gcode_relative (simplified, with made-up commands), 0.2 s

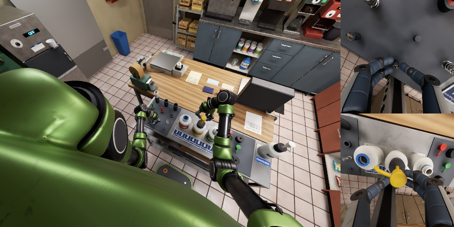R 522 10 256, 2 -6 -100, 29 -95 6, 27, tips 0 -22 145, 12 22 146, -12 23 146. L 408 366 25, -1 1 -100, 54 -84 -2, 12, tips 0 14 143, 12 -16 145, -12 -14 145. Base. Camera 93 34 933, 44 24 -86, 48 -88 0

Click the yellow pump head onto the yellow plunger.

T1 G91 G1 X0.2 Y-0.4 Z-2.4 A0.0 B0.0 C0.0 S12.3
T2 G91 G1 X0.0 Y0.0 Z0.0 A0.0 B0.0 C0.0 S21.1
T2 M100 (thumb) 0.0 5.3 2.2
T2 M100 (index) 0.0 -3.5 2.0
T2 M100 (middle) 0.0 -3.8 1.1
